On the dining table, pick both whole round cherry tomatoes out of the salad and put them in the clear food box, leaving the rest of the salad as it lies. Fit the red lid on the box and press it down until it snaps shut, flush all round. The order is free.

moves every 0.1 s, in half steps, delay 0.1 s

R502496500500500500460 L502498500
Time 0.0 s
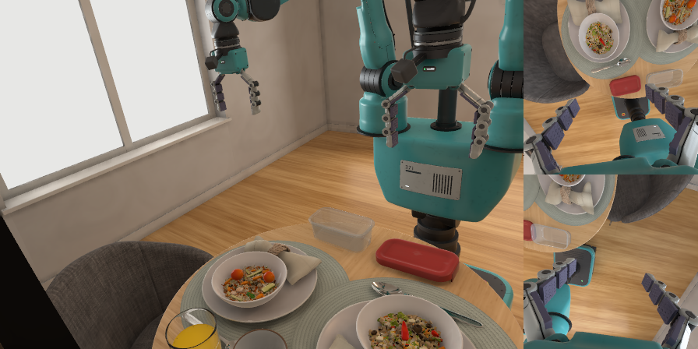C524 R477561490500600500425500566116e571476535 L561562389500600500425500566116e635478463

R501502492500502500460
R498512477500506498460
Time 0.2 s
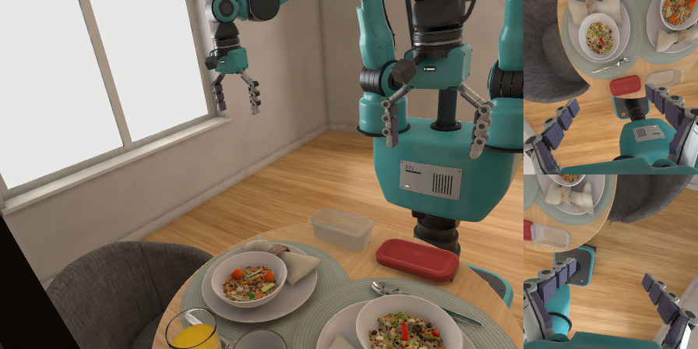C524 R477561490500600500425500566115e571476535 L561562389500600500425500566116e635478463

R494526456501512496460
R489538437503520492460
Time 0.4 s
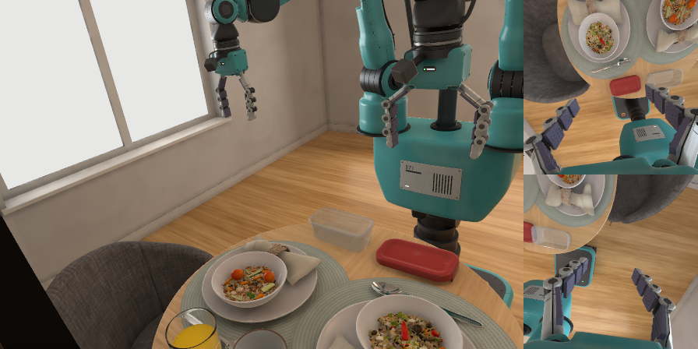C524 R476562488501600500426500568075e571476534 L561562389500600500425500566116e635478463

R486548420504528491462 L502496500
R484556410506534489500
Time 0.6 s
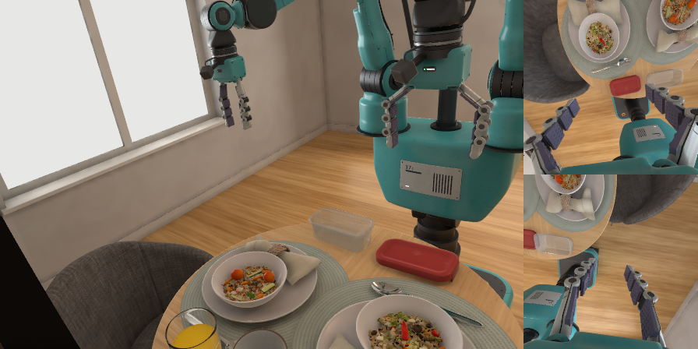C524 R475566482503600501431501572044e566477531 L561562389500600500425500566116e635478463

R485560406504538489500
R485558408505540487500
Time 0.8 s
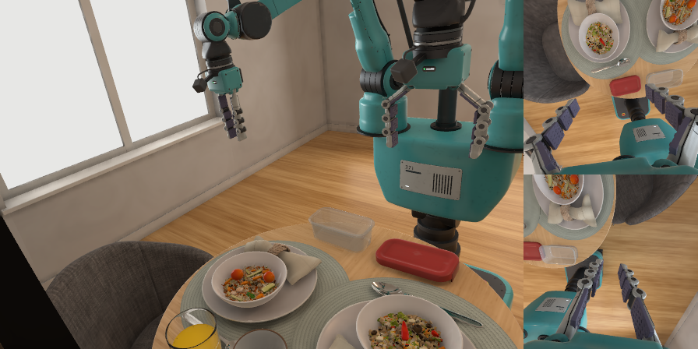C524 R474571474507600502439502579031e560480526 L561562389500600500425500566116e635478463

R486556410505540487500
R485552414505540487500
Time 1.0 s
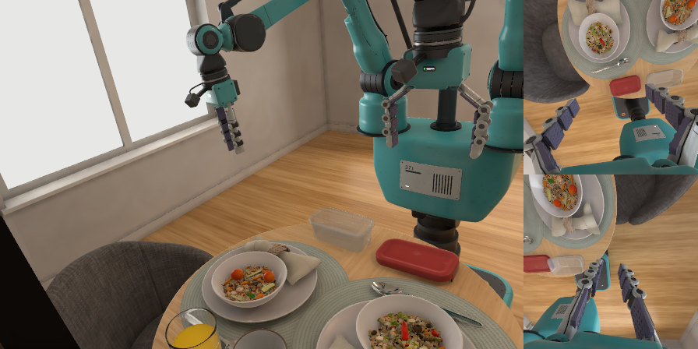C524 R472576466511599503449503586031e554484521 L561562389500600500425500566116e636478463

R487552414505542487500
R487552416505542487500
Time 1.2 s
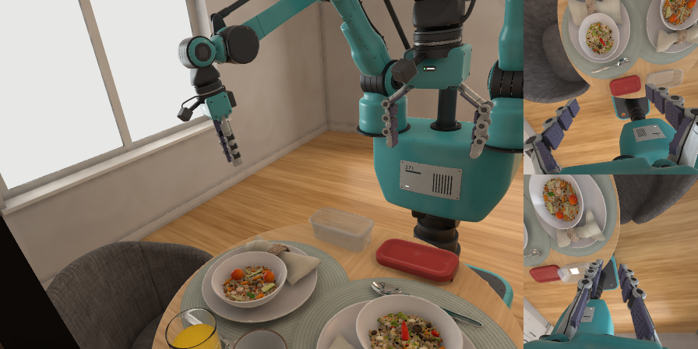C524 R471581459515599503459503591031e548489515 L561562389500600500425500566116e636478463

R487552416505542487500
R485552416505540487500
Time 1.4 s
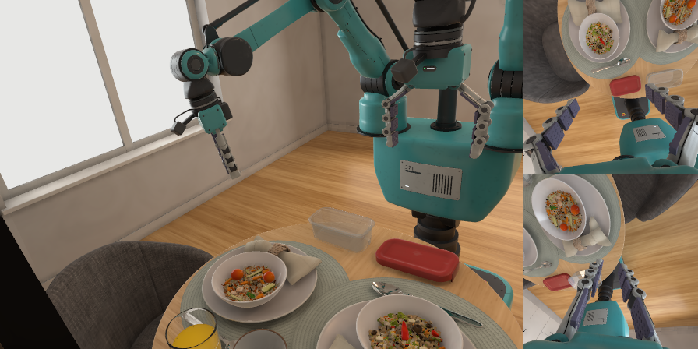C524 R470586451520598503471503596031e542494510 L561562389500600500425500566116e636478463

R485552414505540487500
R486554410505540487500
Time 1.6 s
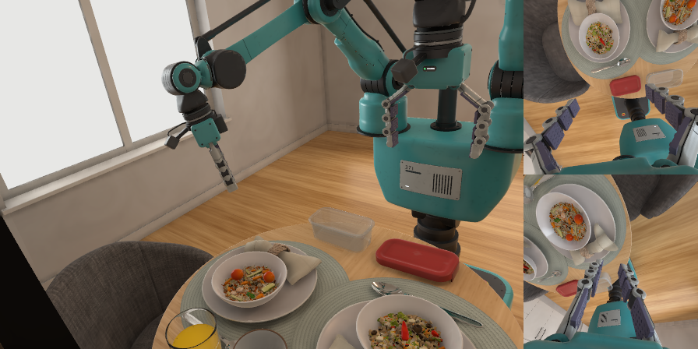C524 R468591444524597502483502599031e537501505 L561562389500600500425500566116e636478463

R485558408505540487500
R485564404505540487500
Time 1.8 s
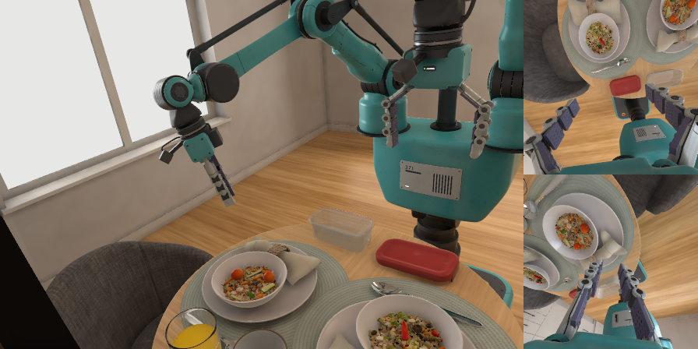C524 R467596436528596500495501600031e533509500 L561562389500600500425500566116e636478463

R485570404504538489500
R491578407504534491500
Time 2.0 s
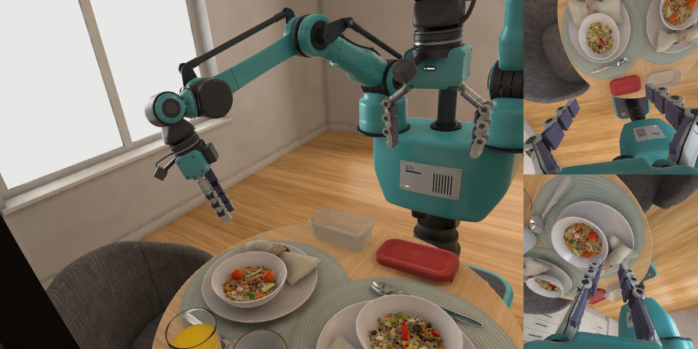C524 R465602428532595499507499600031e528519495 L561562389500600500425500566116e636478464

R497580426501524492500
R507578450
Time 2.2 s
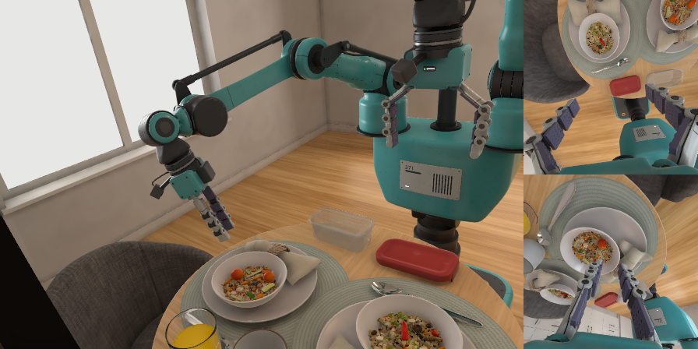C524 R464609420535594497517497598031e525532491 L561562389500600500425500566116e636478464

R511562476
R512544490
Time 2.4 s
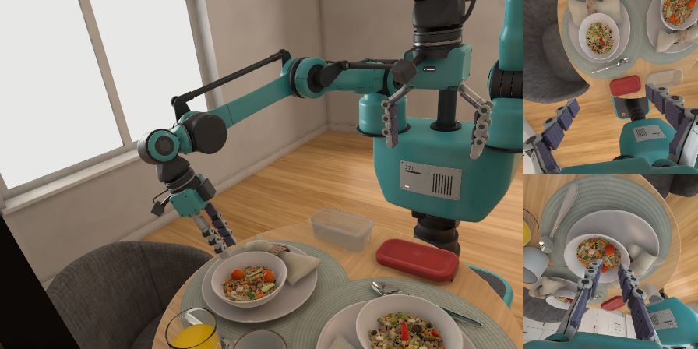C524 R465616415536593496520496598031e523543487 L561562389500600500425500566116e636478464

R509522498
R506508501
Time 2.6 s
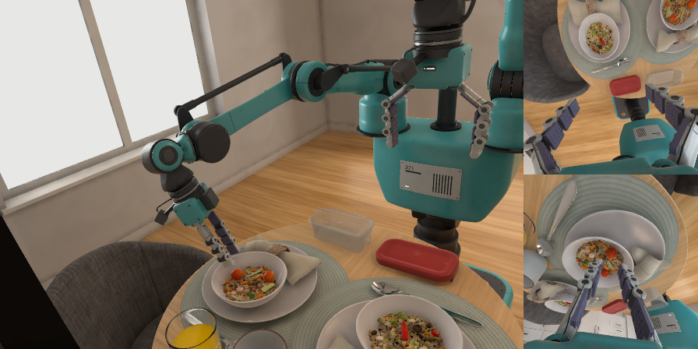C524 R466619415536593496520497598031e523545487 L561562389500600500425500566116e636478464

hold
hold
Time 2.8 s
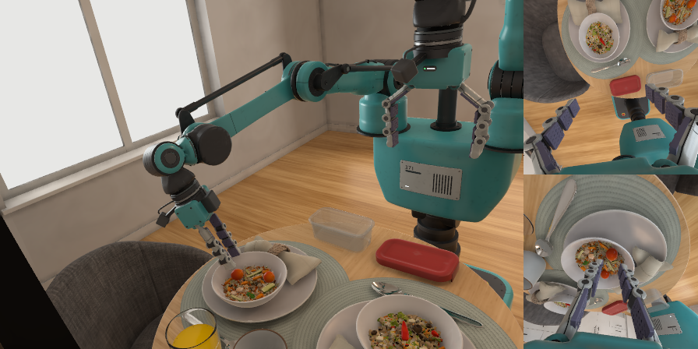C524 R466620415536593495520497598031e523545487 L561562389500600500425500566116e636478464

hold
hold
hold
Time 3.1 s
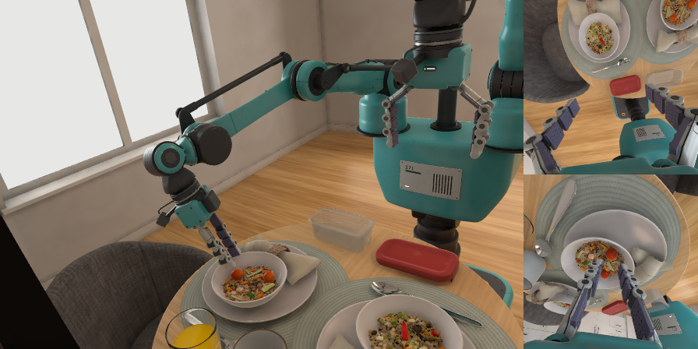C524 R466620415536593495520497598031e523545487 L561562389500600500425500566116e636478464

R504494503
hold
R504494503
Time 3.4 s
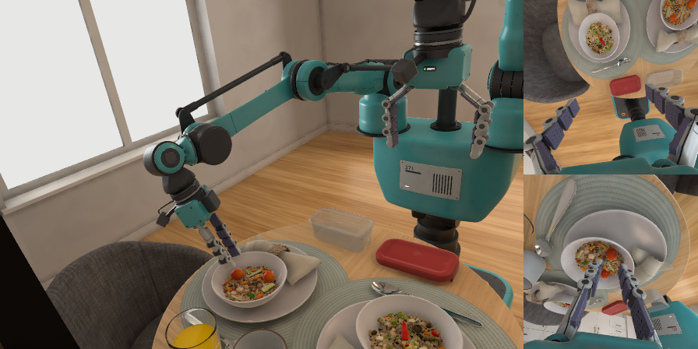C524 R466620415536593495520497598031e523544487 L561562389500600500425500566116e636478464

hold
hold
R506512501502502500500
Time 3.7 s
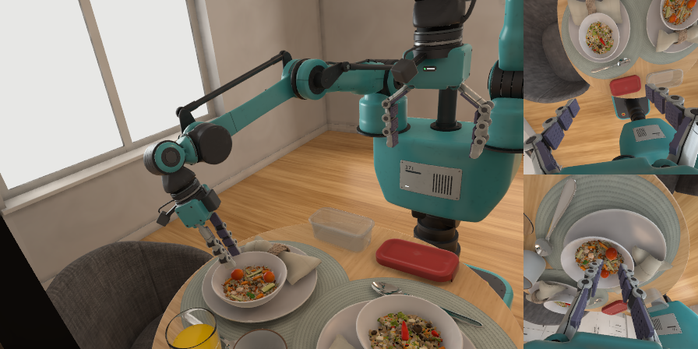C524 R466620415536593495520497598031e524544487 L561562389500600500425500566116e636478464

R510526500
R513536498
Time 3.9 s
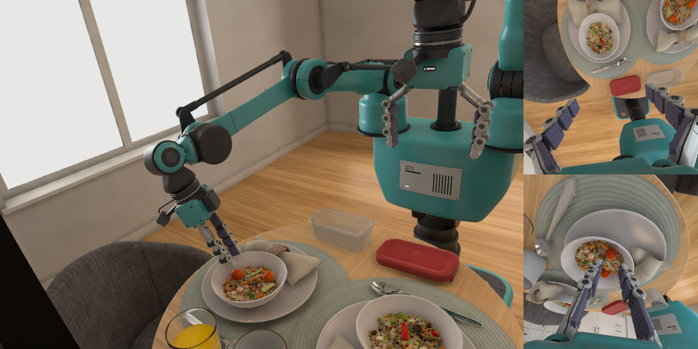C524 R466620415536593495521497598031e524544487 L561562389500600500425500566116e636478464

R513534498500500500497
R511528498
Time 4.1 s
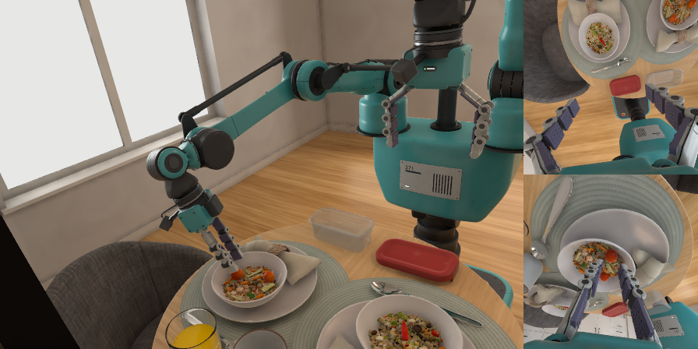C524 R467624415536593496521496598031e524545486 L561562389500600500425500566116e636478464

R508520499
R506512501
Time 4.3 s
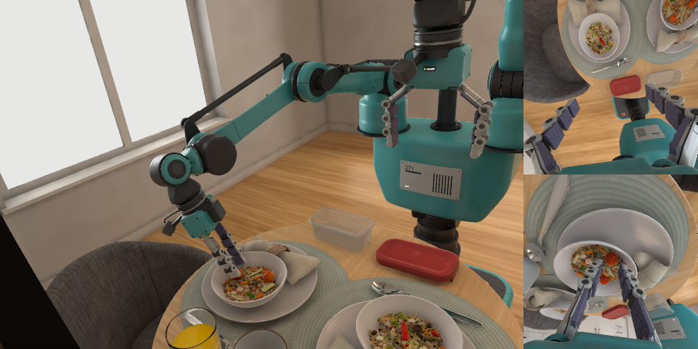C524 R468627414536593496521496598030e524545486 L561562389500600500425500566116e636478464

hold
R504500501
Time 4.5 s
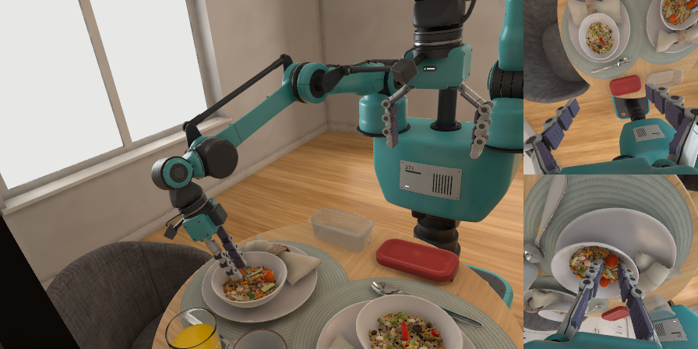C524 R468629414536593496521496598028e524546486 L561562389500600500425500566116e636478464

hold
R502498500500500502497
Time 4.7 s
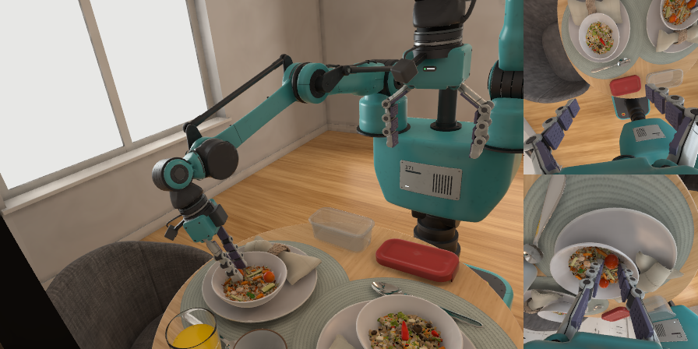C524 R468629414536593496521496598028e524546486 L561562389500600500425500566116e636478464

R502496500
R502494502
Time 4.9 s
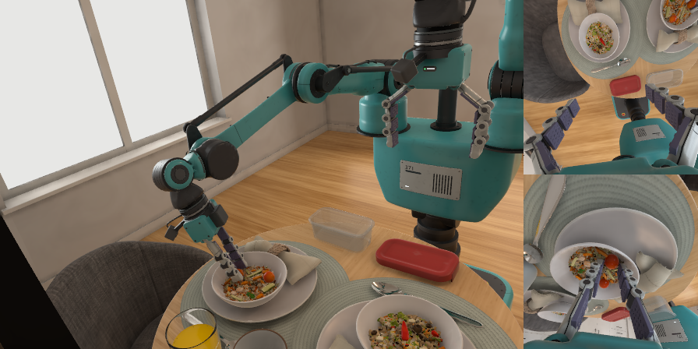C524 R468629414536593496521497598028e524546486 L561562389500600500425500566116e636478464

R502488502500500500500
R504480503
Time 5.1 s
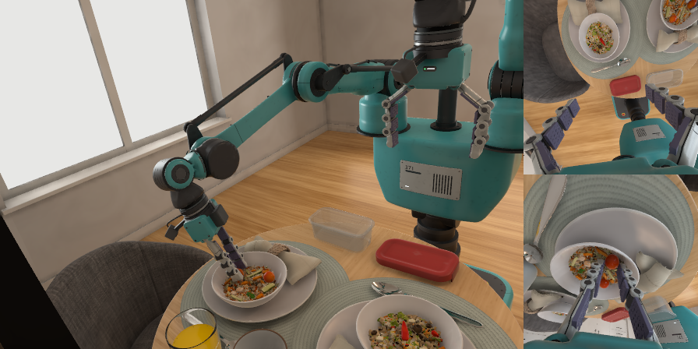C524 R468629414535593496521497598026e524545486 L561562389500600500425500566116e636478464

R506468503
R509454508
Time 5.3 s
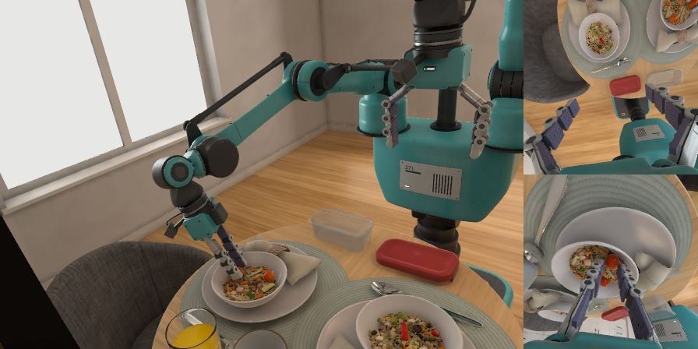C524 R468627414536593496521497598026e524545486 L561562389500600500425500566116e636478464

R512444510
R516440515
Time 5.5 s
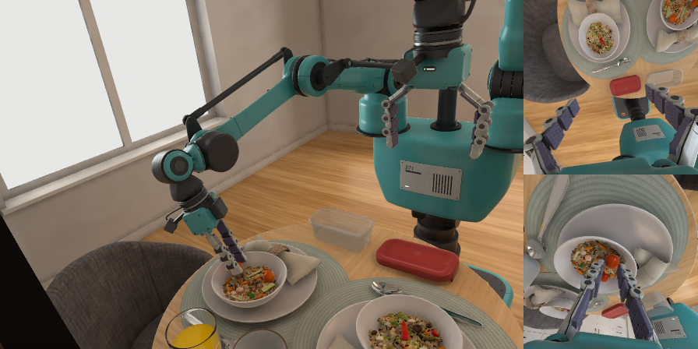C524 R469624415536593496521497598026e525542486 L561562389500600500425500566116e636478464

R516448515
R514462513
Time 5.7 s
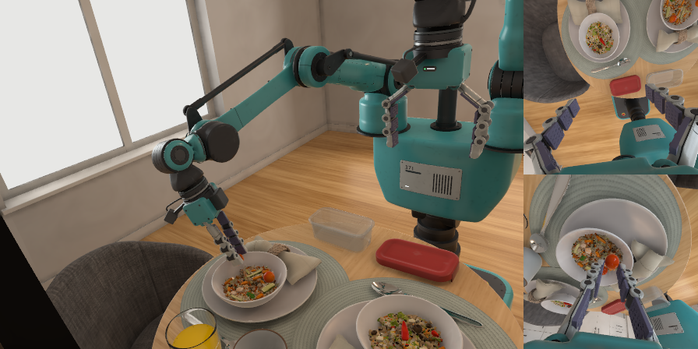C524 R470619416536593496521497598026e526536487 L561562389500600500425500566116e636478464

R509478508
hold
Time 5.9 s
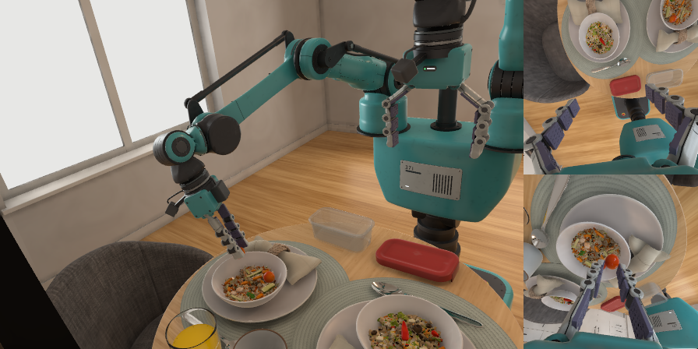C524 R471616417535593496521497598026e527532488 L561562389500600500425500566116e636478464

hold
hold
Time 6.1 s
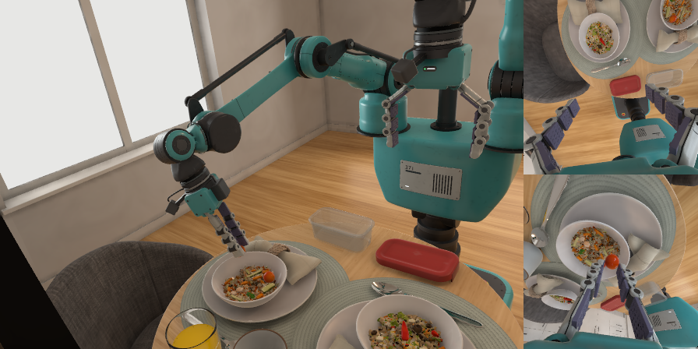C524 R471615417536593496521497598026e527531489 L561562389500600500425500566116e636478463

R517490507500496502500
R536484515498492502500
R562476526497486506500
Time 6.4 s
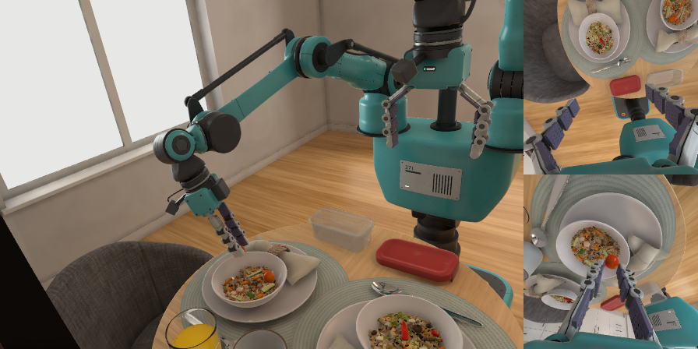C524 R472615417536593496521497598026e527530489 L561562389500600500425500566116e636478464

R581474533495480507500
R600474541494472511500
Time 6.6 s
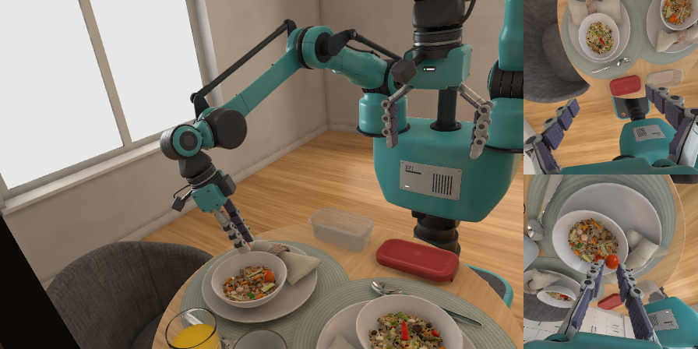C524 R476614419535594496517498598026e530523490 L561562389500600500425500566116e636478464

R614476546494466513500
R621482549494460513500
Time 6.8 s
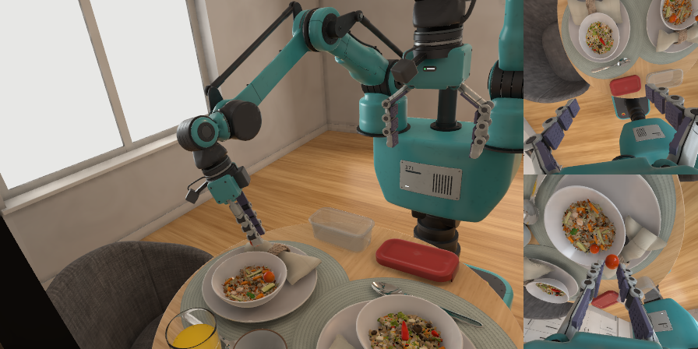C524 R484612422532595496510500599026e535514492 L561562389500600500425500566116e636478464

R623486549494458513500
R621490549492458513500
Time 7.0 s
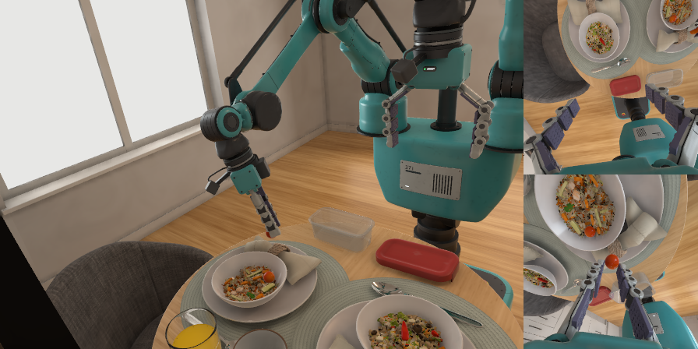C524 R494610427528596498499503600026e542504495 L561562389500600500425500566116e636478463

R621490549491458515500
R623490551491460515500
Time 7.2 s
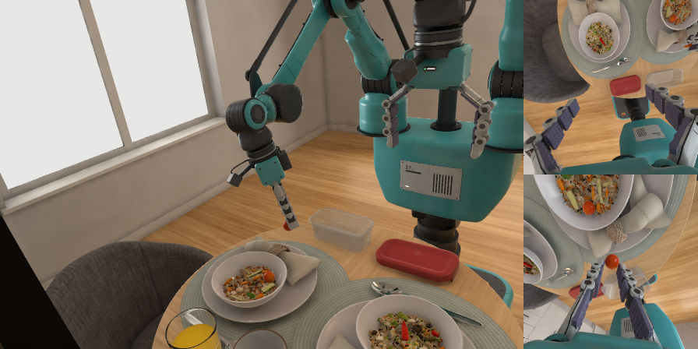C524 R504610431524597498486505599026e549497499 L561562389500600500425500566116e636478463

R623492549494460513500
R623500549494466511500
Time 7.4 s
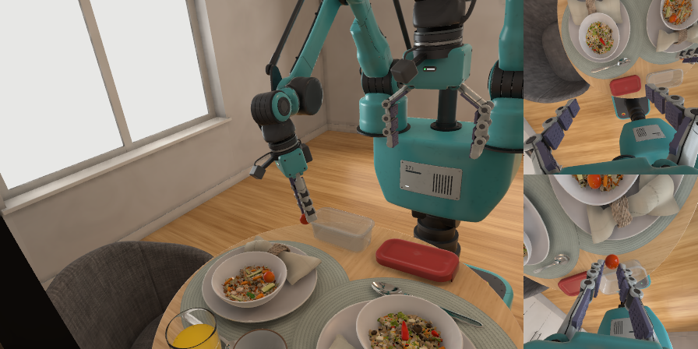C524 R515609435520598498474507596026e556491502 L561562389500600500425500566116e636478463

R618516546494470509500
R598548541
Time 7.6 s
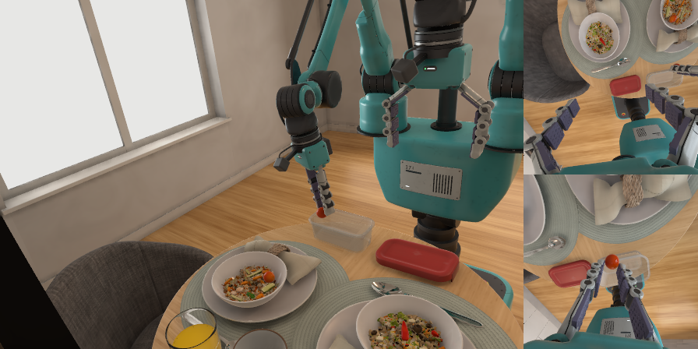C524 R525609439516599498463508593026e563486506 L561562389500600500425500566116e635478463

R576578530
R543594518
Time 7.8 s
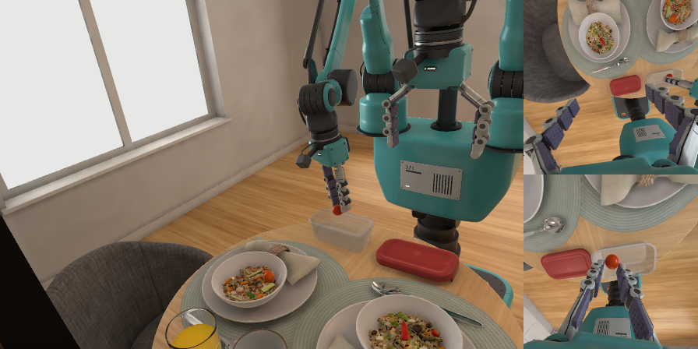C524 R535612443513599498457508590026e567484508 L561562389500600500425500566116e635478463

R521594508
R506578503
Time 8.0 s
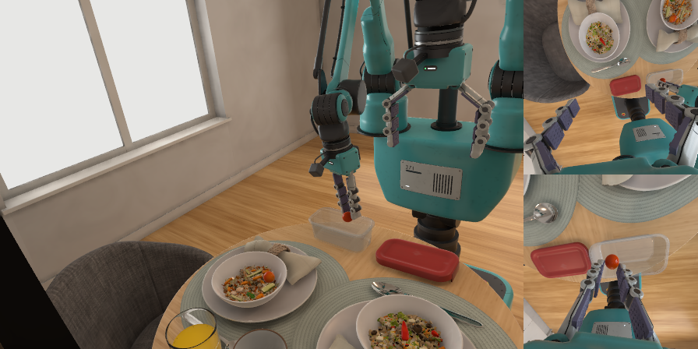C524 R540620445513599497456508589026e566486504 L561562389500600500425500566116e635478463

R502562502
R502542502
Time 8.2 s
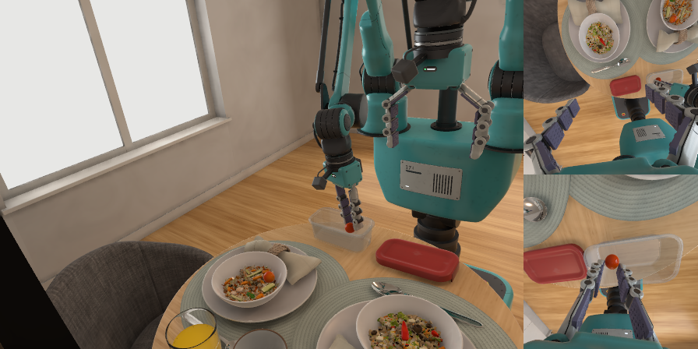C524 R540628445514599498456508589026e562490498 L561562388500600500425500566116e635478463

R502528502
R500514500
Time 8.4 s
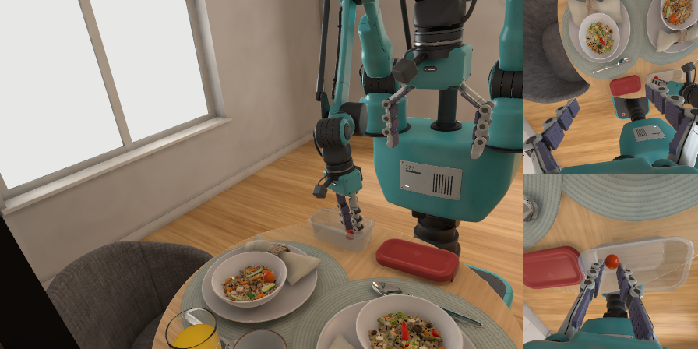C524 R540633445514599498456508589026e560493495 L561562389500600500425500566116e635478463

R500506500
hold
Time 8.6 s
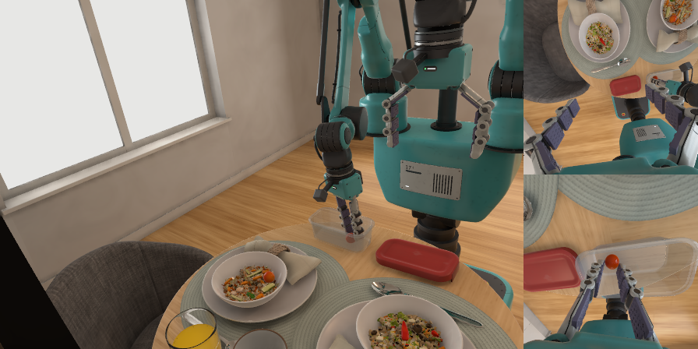C524 R540635445514599498456508589026e560495494 L561562389500600500425500566116e636478463

hold
hold
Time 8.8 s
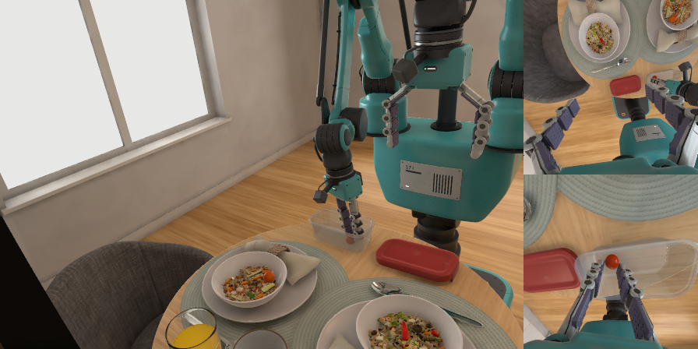C524 R540635445514599498456508589026e559495493 L561562389500600500425500566116e636478463

R502498502500498500506
hold
hold
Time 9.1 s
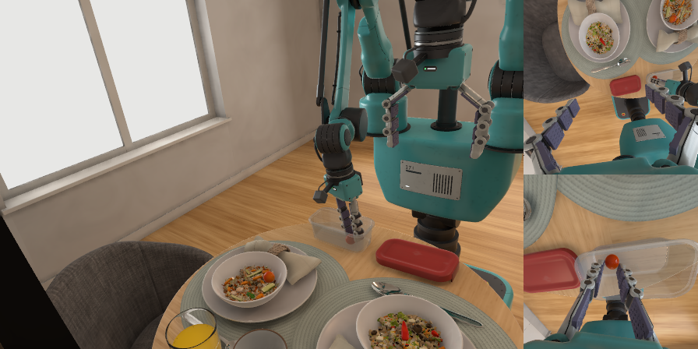C524 R540635445514599498456508589026e559495493 L561562389500600500425500566116e636478463

hold
R500492500
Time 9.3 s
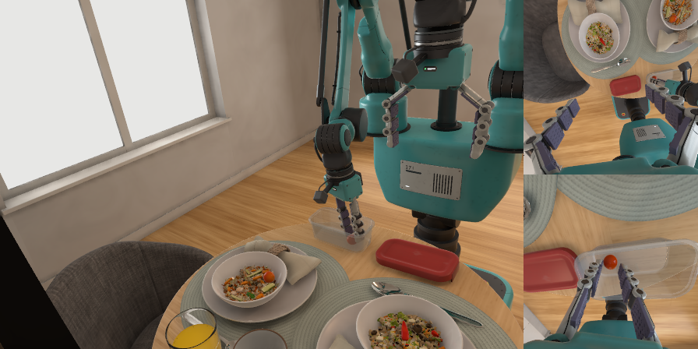C524 R540635445514599498455508589032e559495493 L561562389500600500425500566116e635478463

R500476500
R500452502
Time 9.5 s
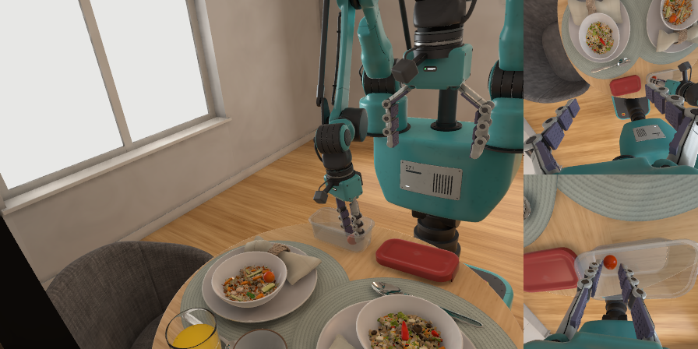C524 R540635445514599498455508589032e559495493 L561562389500600500425500566116e635478463

R502424502499498504500
R498402500497496508500
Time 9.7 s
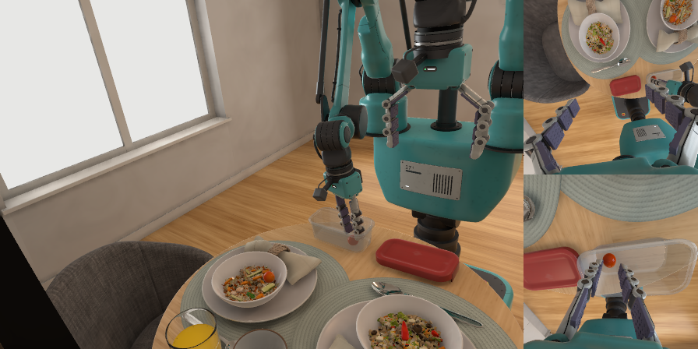C524 R540632445514599498455508589032e561493495 L561562388500600500425500566116e635478463

R484394489493490515500
R462398477490484521500
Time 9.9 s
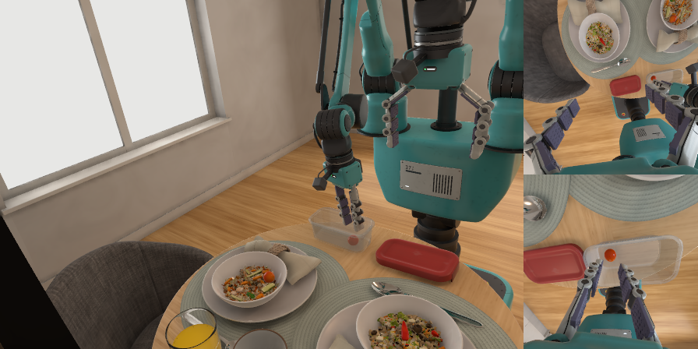C524 R540625445513599498454508589032e564488501 L561562389500600500425500566116e635478463

R434424461487480526500
R412452447484478530500
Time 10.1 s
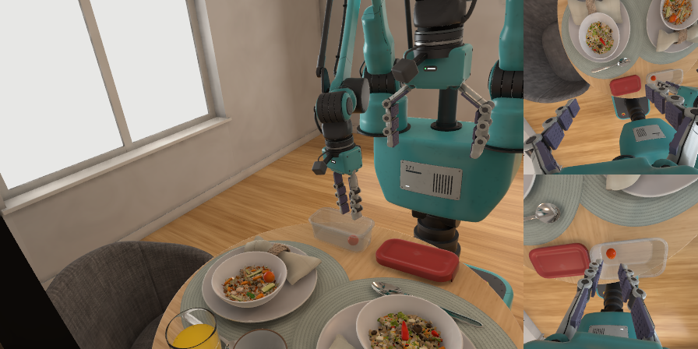C524 R538616444508600496450507587032e569484507 L561562389500600500425500566116e635478463

R399478441482476531500
R396490438484476534500
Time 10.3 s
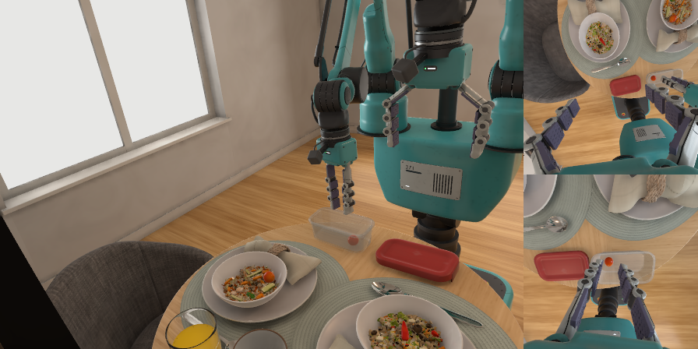C524 R531611440500600492445507583032e570482510 L561562389500600500425500566116e635478463

R398494438484474534500
R398494436484474534500
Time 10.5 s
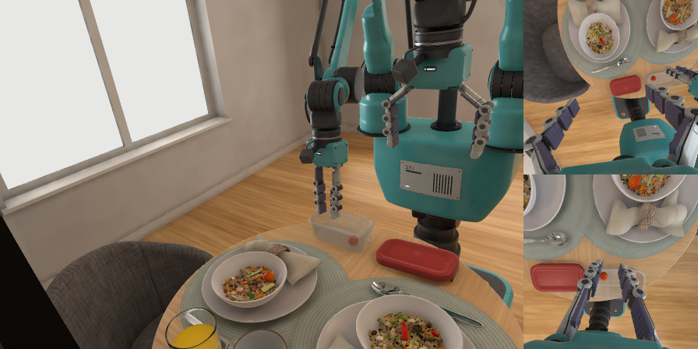C524 R522610434492599487438505578032e568483508 L561562388500600500425500566116e635478463

R394494436484476534500
R392498433484478532500
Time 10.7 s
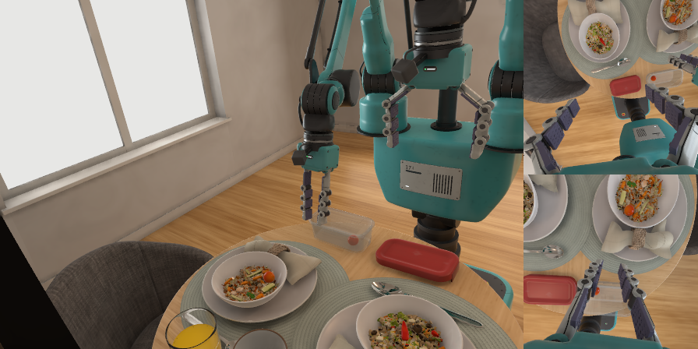C524 R514610429484597482432503573032e566485506 L561562389500600500425500566116e635478463

R392508433485480528500
R400522437488482522500
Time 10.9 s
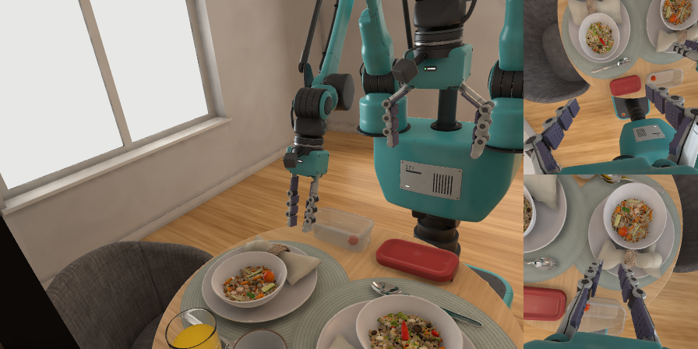C524 R505610423477594476427499568032e563487504 L561562389500600500425500566116e636478463

R420538449491488517500
R444548463
